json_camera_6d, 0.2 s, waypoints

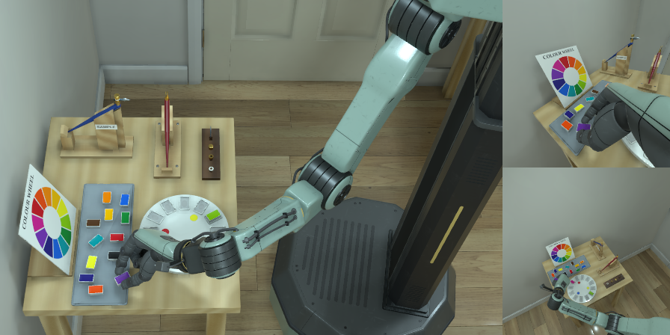R -266 226 1547, -62 66 43, -42 -74 53, 5, tips 19 38 149, 22 71 151, 8 52 83, -13 49 74. Camera 1460, 6 -58 -81
{"arm": {"position": [-0.266, 0.226, 1.547], "rotation": [-0.663, -0.146, -0.735, -0.421, -0.738, 0.527], "gripper": 0.005, "thumb": [0.019, 0.038, 0.149], "index": [0.022, 0.071, 0.151], "middle": [0.008, 0.052, 0.083], "ring": [-0.013, 0.049, 0.074]}}

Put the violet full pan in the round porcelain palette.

{"arm": {"position": [-0.246, 0.209, 1.556], "rotation": [-0.634, -0.062, -0.771, -0.543, -0.674, 0.500], "gripper": 0.000, "thumb": [0.021, 0.042, 0.148], "index": [0.022, 0.067, 0.150], "middle": [0.008, 0.052, 0.083], "ring": [-0.013, 0.049, 0.074]}}
